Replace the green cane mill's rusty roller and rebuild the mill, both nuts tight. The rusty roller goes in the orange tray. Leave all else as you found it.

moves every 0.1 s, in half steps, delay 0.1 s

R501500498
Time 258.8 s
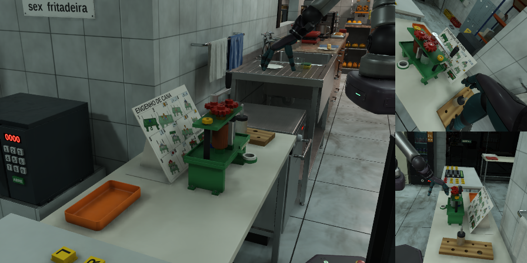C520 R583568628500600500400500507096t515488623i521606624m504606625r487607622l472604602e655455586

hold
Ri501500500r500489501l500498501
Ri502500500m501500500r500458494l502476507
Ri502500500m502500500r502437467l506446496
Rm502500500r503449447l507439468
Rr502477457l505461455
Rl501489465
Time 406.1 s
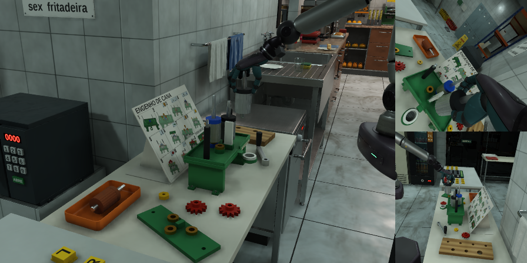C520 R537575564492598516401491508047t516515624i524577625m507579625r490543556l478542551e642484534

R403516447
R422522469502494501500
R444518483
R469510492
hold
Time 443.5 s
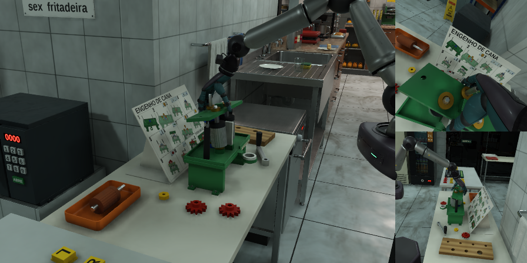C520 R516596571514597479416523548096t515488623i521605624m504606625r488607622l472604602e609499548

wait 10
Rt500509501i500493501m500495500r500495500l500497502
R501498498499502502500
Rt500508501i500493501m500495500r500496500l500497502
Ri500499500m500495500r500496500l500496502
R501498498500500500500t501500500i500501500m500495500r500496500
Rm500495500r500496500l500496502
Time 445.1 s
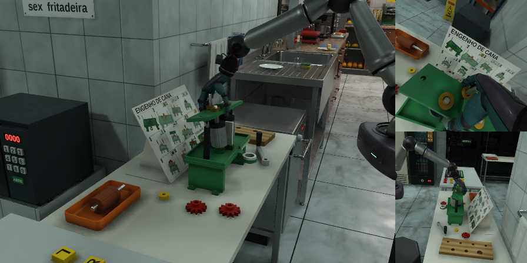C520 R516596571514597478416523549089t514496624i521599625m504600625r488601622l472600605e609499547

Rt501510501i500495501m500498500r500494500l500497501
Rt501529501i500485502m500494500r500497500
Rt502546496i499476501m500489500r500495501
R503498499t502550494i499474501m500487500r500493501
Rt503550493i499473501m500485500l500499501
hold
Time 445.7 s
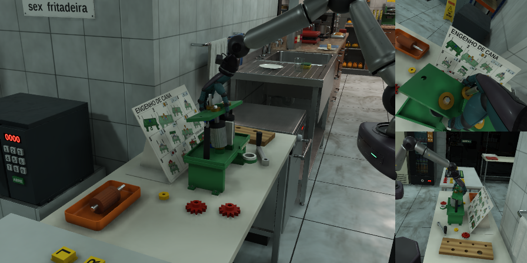C520 R516596571514597478416523549084t515499624i521597626m504598625r487598622l472595607e609499548

R502496501r501493501
R503494499t502549493
R504492498502500504500
R507490497505498508500
R510488495507494512500
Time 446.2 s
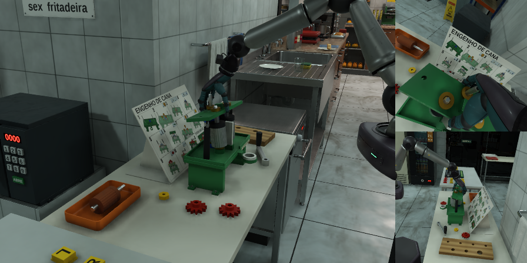C520 R516596571513597479415522548084t515500625i521598625m504598625r487599622l472594608e610499547

R512484493509492515500
R513482491511492516500
R512480493511492516500
R512480493512492518500
R512482493511492516500
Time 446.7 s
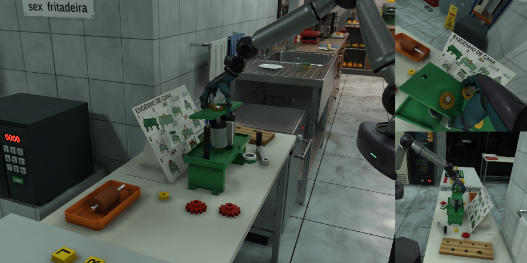C520 R518595570504599485411511545084t514500625i520598625m504599625r487599622l472594608e615495545

R512482493511492516500
R510482495510494514500
hold
hold
R504488498502498504500
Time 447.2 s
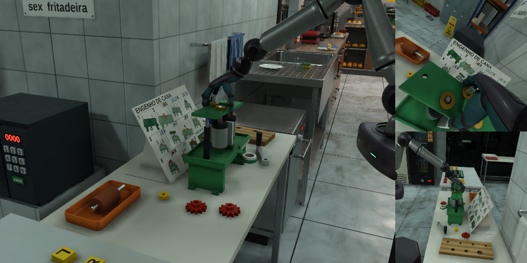C520 R519594569497600491409501542083t515500625i520598625m503599626r487599622l472594608e618493544

hold
hold
Rt501548493i501472501m501484499
hold
R504492498504500500500
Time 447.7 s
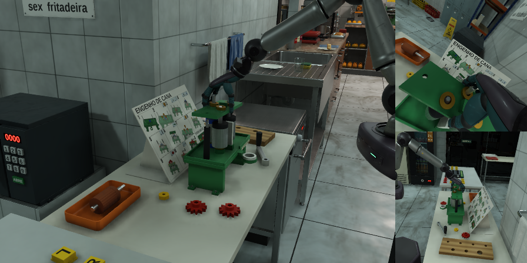C520 R519594569496600491409501541083t515500625i521598625m504598626r488599622l472594608e618493544

R504494498507498500500
R505496496
R503498495508496498500
hold
R504498498
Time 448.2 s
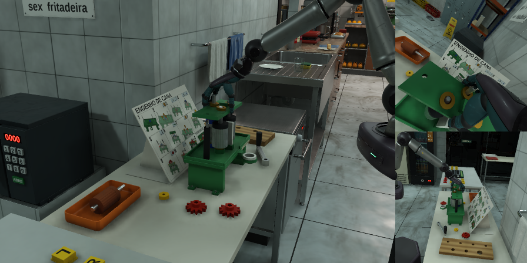C520 R519594569497600494408500540084t515500625i521598625m504598626r488599622l472594608e617493542

hold
R504494498502500501500
hold
R503492499
hold
R503494499503500499500
R503496499504502498500
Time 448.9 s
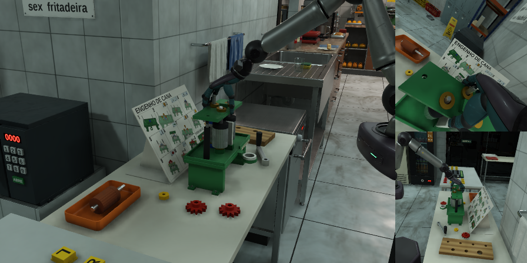C520 R519594569497600495408499540084t515500625i521598625m504599626r488599622l472594608e617492542

R503498499
R503500499504502498500
R503502499506500499500
R503504499506500499500
hold
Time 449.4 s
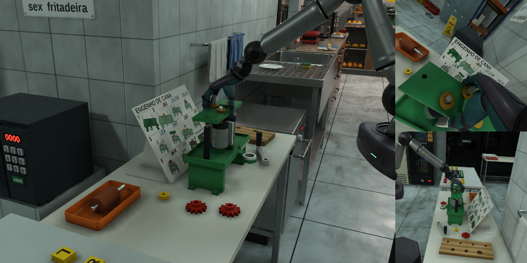C520 R519595569498600497409500541084t515500625i521598626m504599626r488599622l472594608e616492540

hold
R503498499
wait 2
R503498499
R503500499501502498500
R503504499
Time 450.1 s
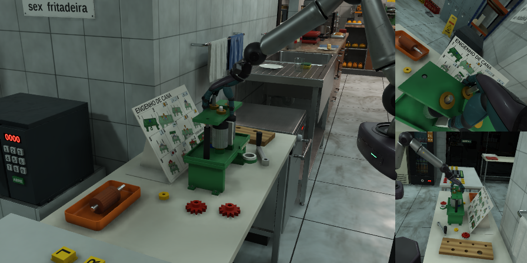C520 R519596569499600498409500541084t515500625i521598626m504599626r488599622l472594608e615493539

R503510499
R503514499
R503516499502500501500
R503518499
R503514499
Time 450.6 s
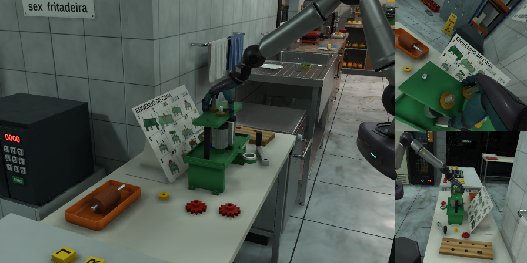C520 R519599569500600498409501541084t514500625i522598626m504599626r488599622l472594608e613493539

R503504499
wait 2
R502502501t500525500i499486502m500492500r500496501
R502500501t501500500i500500501m500500501r500500501
R503492499t500498500i500502500m500502500r500502500l500502499
R503482499t500497500i500504500m500504500r500504500l500504498
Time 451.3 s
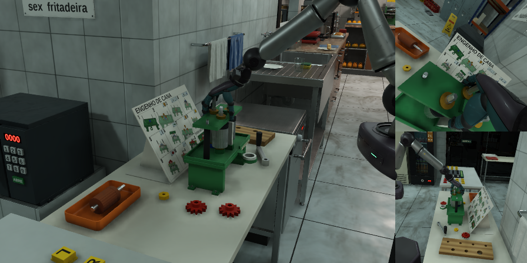C520 R519600569499600499409500541087t515497624i521600626m504599626r488600622l472594608e612494539

R503462499t500493499i500505498m500507499r500506499l500509495
R503440499i500505498
R502424501i500502500m500501500r500502500l500504498
R503416499
R502414501r499499500l500499501
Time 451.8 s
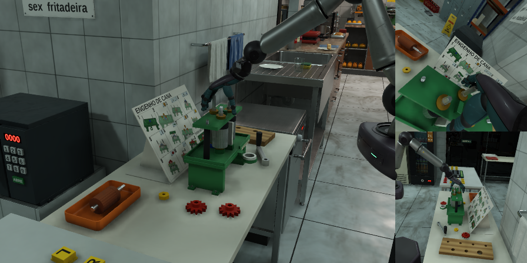C520 R519592569500600499409500541096t515490623i521606624m504605625r488606622l472602603e617491537

R503418499l499500500
R503432499l499501499
R503448499
R503470499l501500500
Rl501499501
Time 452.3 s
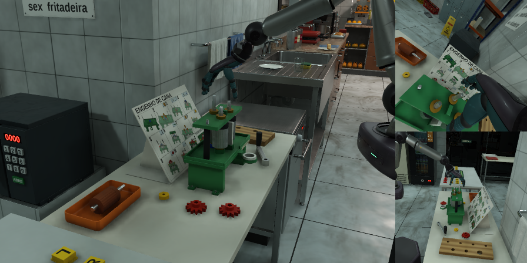C520 R520579569500600499409500541096t515490623i521605625m504604626r487605622l472603603e622488535

hold
Rl499500500
Rl499501499
hold
Rl500501500
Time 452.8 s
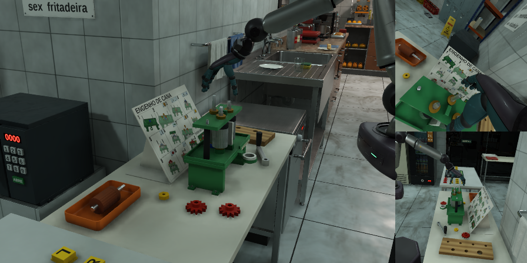C520 R519577569500600499409500541096t515490623i521605625m504604626r487605622l472602603e622488535

Rr500499500
Rt500499500i501500500m500501500r500481500l501492504
Ri502501500m501501500r501449486l504464505
Rt500499500m502502500r502442461l507440485
Rr503459448l506448460
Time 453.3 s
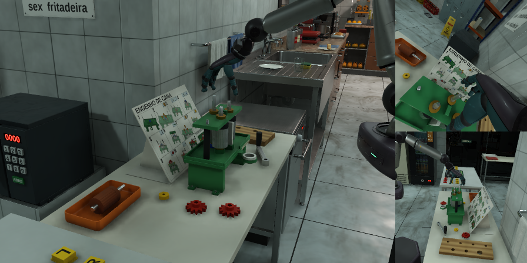C520 R519577569500600499409500541096t515488623i523605624m505605626r488567615l474579609e622488535

Rr501485461l503474454
Rr501498482
Rl500500492
Rt500505501i500495501m500494499r500500498l500500497
R500496500500494500500t500511501i500488501m500488499r500500499e505502515
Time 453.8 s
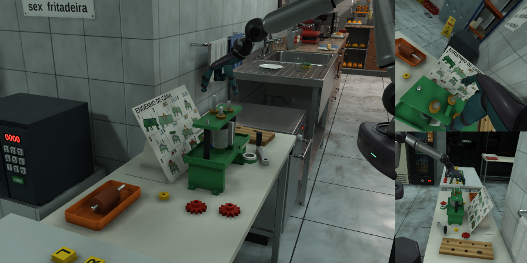C520 R519577569500600499409500541096t515488623i523605624m506606626r490540567l478538562e622488535

R498494503500488500500t500512501i500487501m500489500
R496490507500480500500t500512500i500489500m500487500
R495488508500472500500t500511500i500490500m500488500
R494486506500468500500t500512500i500490500m500488500
R494488506499466502500t500513500i500490500m500488500
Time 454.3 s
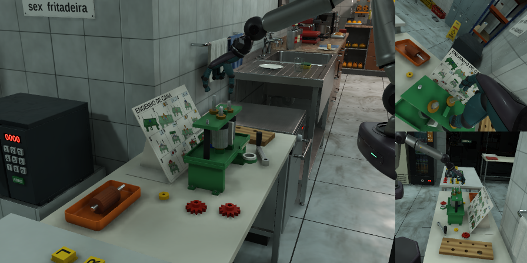C520 R518576570500600499404500529061t515508624i523585626m506585625r490540566l478539560e624490541

R494488506501464503500t500511500i500489500m500488500
R496490507502464501500t500510500i500488500m500488500
R496490507502464501500t500509500i500487500m500488500
R496490507500464500500t500509500i500494500m500493500
R494488506500464500500t500509500i500493500m500495500
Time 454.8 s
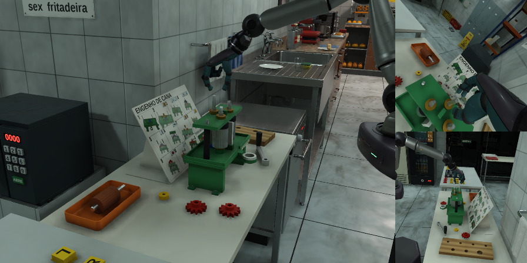C520 R517575571500600500400500508030t514523625i523568626m506568625r490540566l478539560e625492549

R496488507500464500500t501504500m500497500
R494486506500464500500t501500500i500498500m500499500
R494488506500466500500t501506498i500495499m500496499r500500499l501501499
R496494507500466500500t500502500i500499500m500499500
R497502505500470500500
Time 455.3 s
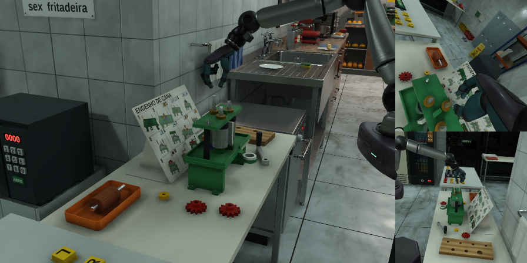C520 R516572572500600500401500485017t516531624i523562625m506563625r490540566l479539560e625498558

R499520502500478500500
R500536500r500500501
R501550498
R501556498
R503558499
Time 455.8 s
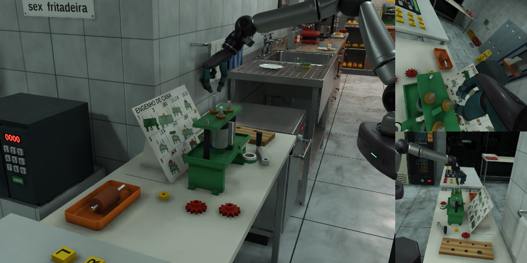C520 R515579573500600500404500473017t515530625i523563626m506563625r490540566l479540559e623503564

R501560498
R503560499
R501558498
R504552498
R504542498
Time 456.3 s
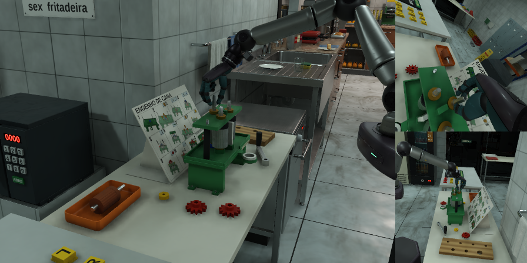C520 R515590573500600500404500473017t515530625i523563626m506563625r490540566l479540559e621507567

R503532499
R501526498
R501524498500498500500
R504528498
R504530498
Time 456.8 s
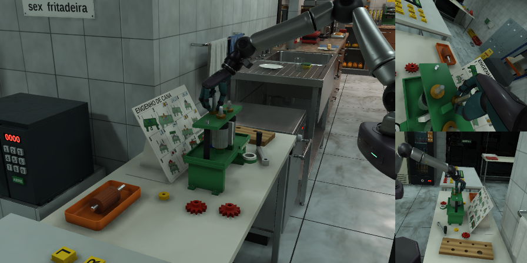C520 R515594573499600500404500473017t515530625i523563626m506562624r490540566l479540559e620508568

R504530498i501501499m500502501
R504530498
hold
R504530498498500499500m501501502
Rt500502500i499499500m500500501r500500499
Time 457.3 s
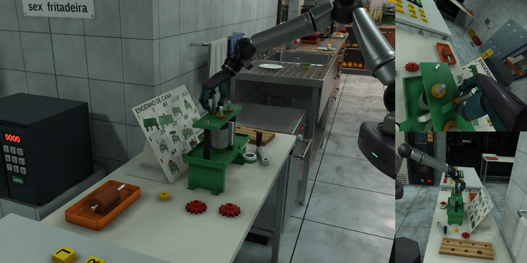C520 R515595573499600501404500473017t515531624i524563625m506563624r490540566l479540559e620509569

Rt501508498i499497499m500498499r500501498l500500498
Rt501513496i499494498m500495498r500500497
Ri499495499r500500497l500500497
R501528498t502514496i499493498m500496499r500500497
R501526498i499492498
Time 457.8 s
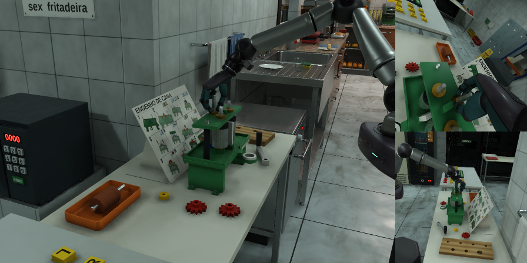C520 R515595573499600500404499473013t514533623i524564625m506560623r490540563l479540557e620509569

R501518498t502509498i499495499m500499500r500500499
R501508498t501500500i500499500m500504501r500500502l500500502
R501486498t501494502i500502501m500506502r500501503l500499504
R501462498t501493502i500503501m500507502r500501503l500499503
R501440498t501493501m500507502r500500502l500500502e515482488
R501422498t500497500i500502500m500503501e517476485
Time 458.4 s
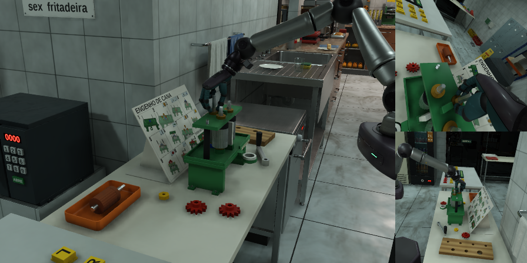C520 R515593573500600500404500473022t515528625i524565626m506566625r490541565l478539559e621507568

R504416498e516476482
R503420499t500501500m500499500e515476481
R501432498e511482483
R503450499
R503468499
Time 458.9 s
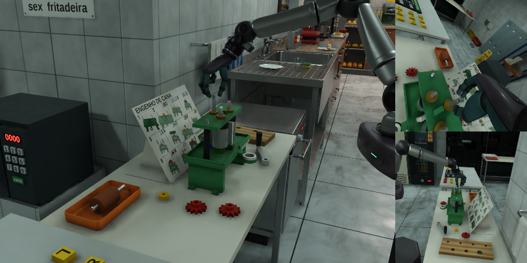C520 R515580573500600500404500473025t515527624i524567626m506567626r490540566l478539560e624504565

hold
hold
hold
hold
R504496491500508500500i500499500m500499500
